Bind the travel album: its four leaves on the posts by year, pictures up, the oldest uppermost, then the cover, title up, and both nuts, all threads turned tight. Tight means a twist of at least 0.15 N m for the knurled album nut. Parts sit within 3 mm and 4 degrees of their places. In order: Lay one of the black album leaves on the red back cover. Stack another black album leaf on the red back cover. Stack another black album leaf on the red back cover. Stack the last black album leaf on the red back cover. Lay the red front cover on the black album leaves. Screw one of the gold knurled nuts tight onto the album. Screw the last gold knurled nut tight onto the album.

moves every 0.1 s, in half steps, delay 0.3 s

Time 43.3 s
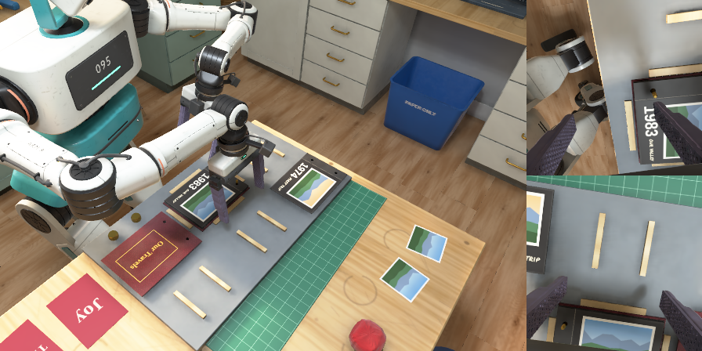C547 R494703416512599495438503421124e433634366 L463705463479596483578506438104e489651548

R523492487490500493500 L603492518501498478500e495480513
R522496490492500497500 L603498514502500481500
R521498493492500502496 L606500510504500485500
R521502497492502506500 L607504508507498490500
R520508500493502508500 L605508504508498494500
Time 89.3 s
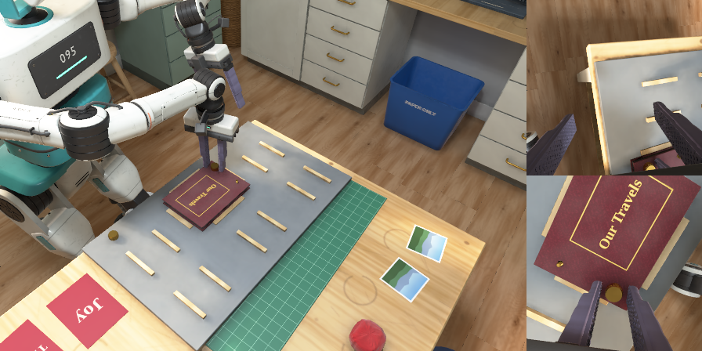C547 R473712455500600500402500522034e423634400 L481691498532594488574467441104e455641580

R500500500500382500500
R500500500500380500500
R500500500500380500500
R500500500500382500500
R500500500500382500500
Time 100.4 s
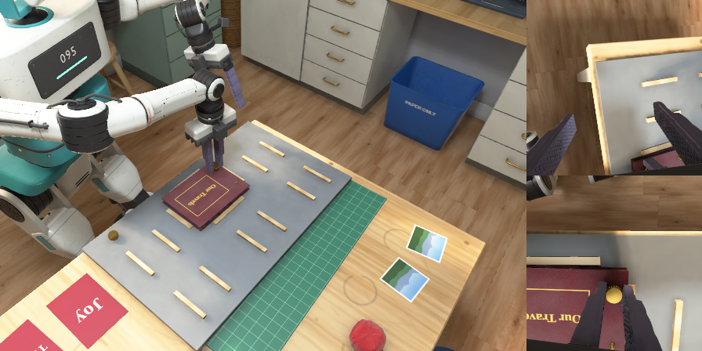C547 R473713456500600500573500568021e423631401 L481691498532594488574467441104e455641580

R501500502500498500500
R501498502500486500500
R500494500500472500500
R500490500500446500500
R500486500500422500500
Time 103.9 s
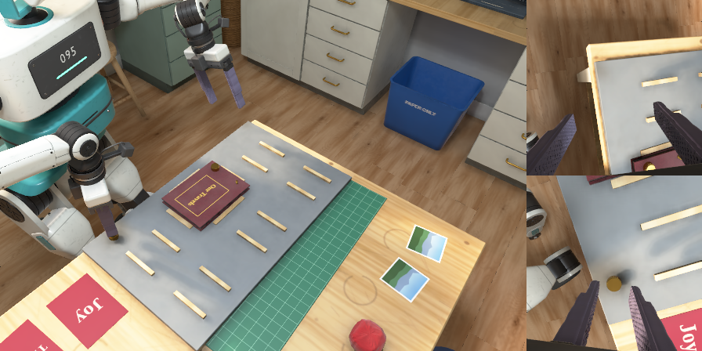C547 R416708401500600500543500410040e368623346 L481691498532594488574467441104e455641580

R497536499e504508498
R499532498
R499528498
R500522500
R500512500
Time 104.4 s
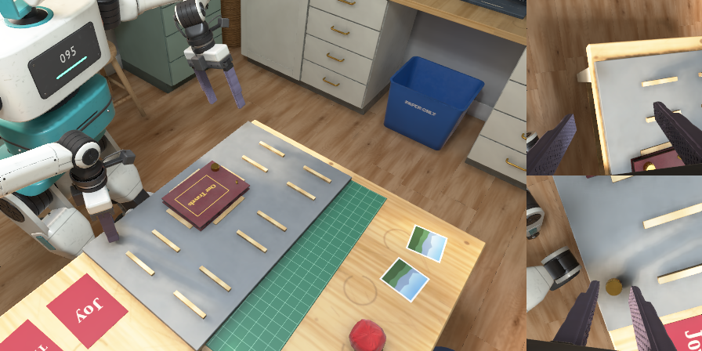C547 R415714401500600500543500410040e369625346 L481691498532594488574467441104e455641580

hold
hold
R500500500500500500460
hold
hold
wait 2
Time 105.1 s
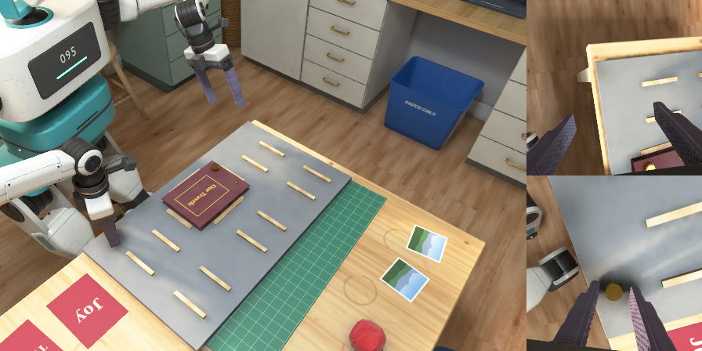C547 R415718401500600500543500410040e369627346 L481691498532594488574467441104e455641580

hold
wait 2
R500478500
R503458503
R520456510499502498500
R541464521501504497500
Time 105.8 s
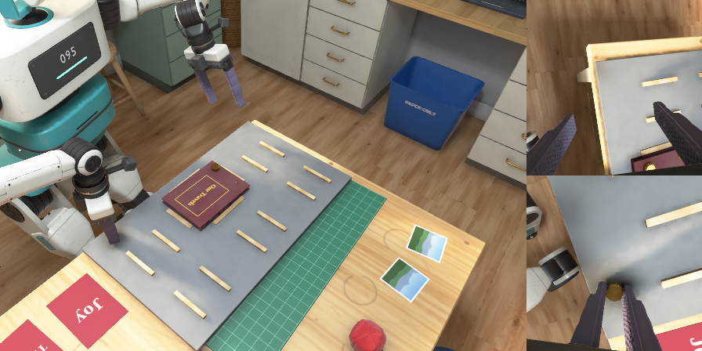C547 R415718401500600500543500410021e370627346 L481691498532594488574467441104e455641580

R562478535500504491500
R577488542500506485500e565484531
R582494544499508478500
R585492545500508476500
R583492545502506475500
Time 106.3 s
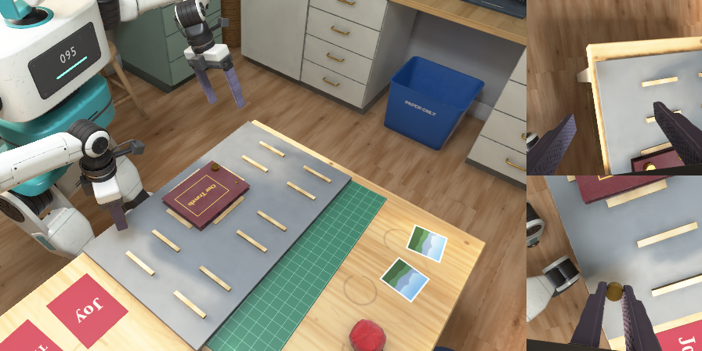C547 R423708405503600500541499409021e375623348 L481691498532594488574467441104e455641580

R583494545504506476500
R583496545505506482500
R583496545507506490500
R582500544504506500500
R581502542503506507500
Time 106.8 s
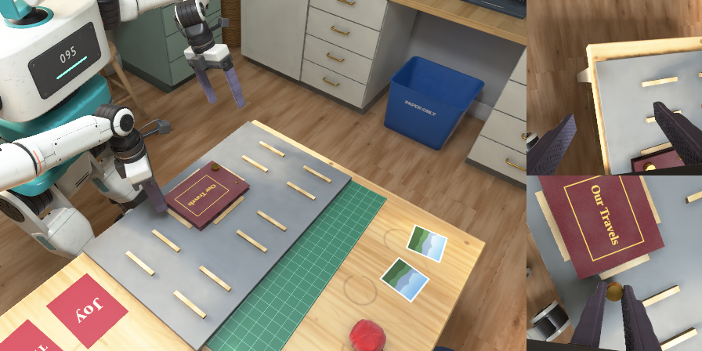C547 R446706417523597499533491406021e391621357 L481691498532594488574467441104e455641580

R581504542504506514500
R578506541501506517500
R576508540500506520500
R574506541498506521500
R568506537499506516500
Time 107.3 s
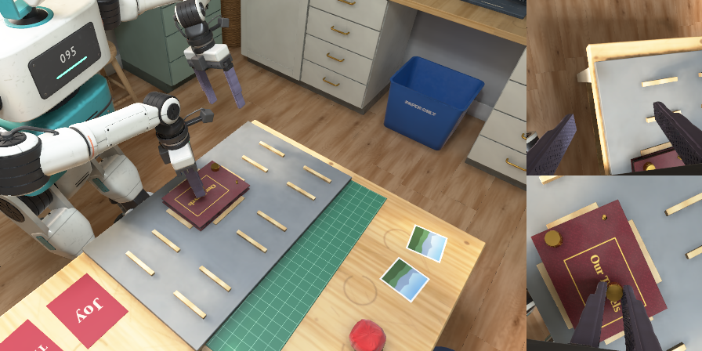C547 R466706428522598501528495404021e408625372 L481691498532594488574467441104e455641580

R562504533499504512500
R557502529499504507500
R549502526497504503500
R537502518
R519500507497502499500
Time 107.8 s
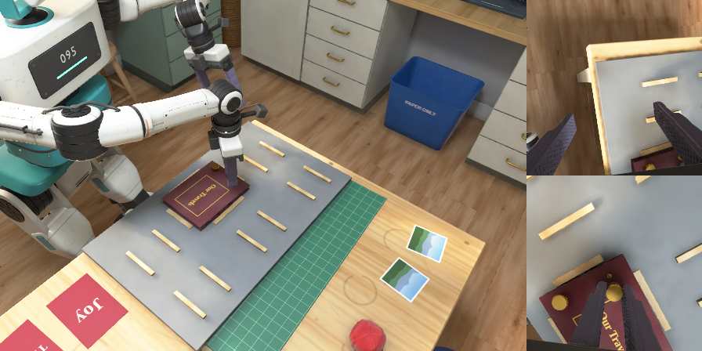C547 R487708440502600501523501403021e422632400 L481691498532594488574467441104e456641580

hold
hold
hold
R492502497
R484502494500502500500
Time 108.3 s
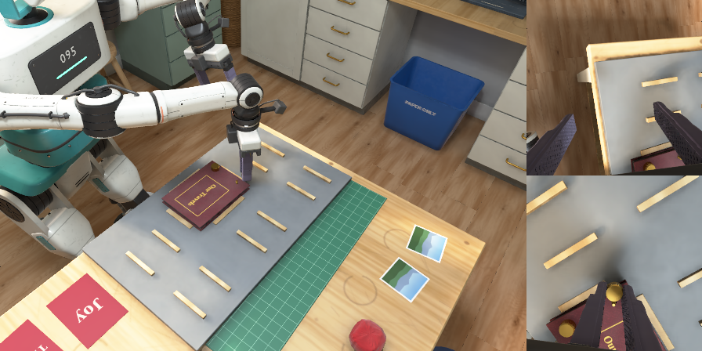C547 R495709444500600500521500402021e425636417 L481691498532594488574467441104e455641580

R476504491
R474504492503502501500
R480502494503502501500
R488502497
R495504498
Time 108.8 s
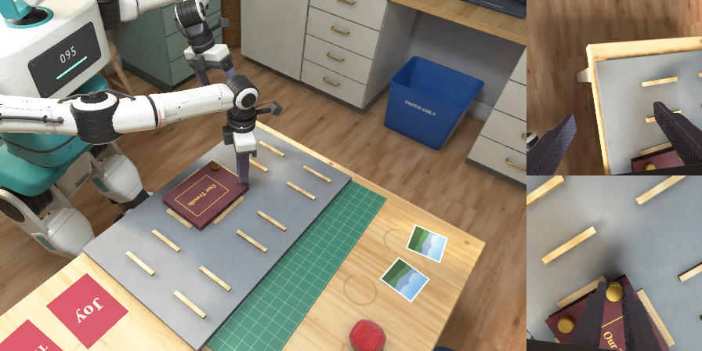C547 R492709443500600500520499402021e425634410 L481691498532594488574467441104e455641580

R499508498498502501500
R500510500
R498510501500500500500
R500510500
R502512499
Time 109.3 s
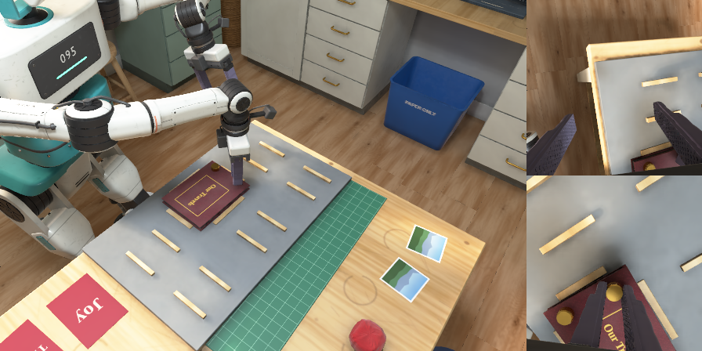C547 R489710442500600500518500402021e424634405 L481691498532594488574467441104e455641580

hold
hold
hold
R502504499500548500500
R502504499500596500500
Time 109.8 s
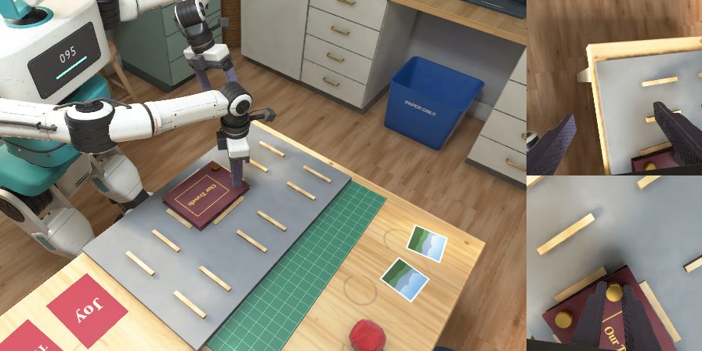C547 R488712442500600500518500402021e424635405 L480691498532594488574467441104e455641580

R502504499500616500500e498488501
R502502499500618500500
R502502499500618500500
R502502499500616500500
R502502499500616500500
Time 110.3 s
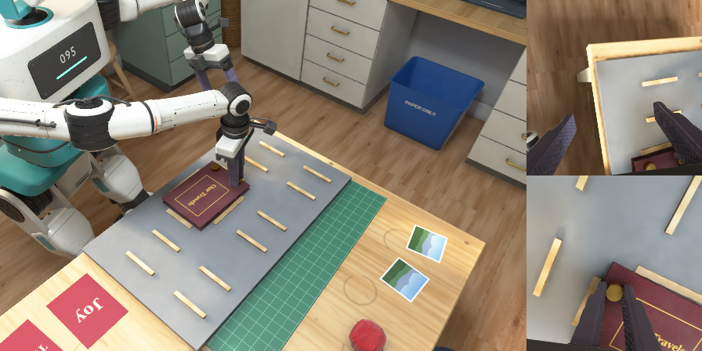C547 R489712442500600501453501412021e424634406 L480691498532594488574467441104e455641580

R502502499500616500500
R502502499500616500500
R502502499500616500500
R501502497501616502500
R501502497501616502500
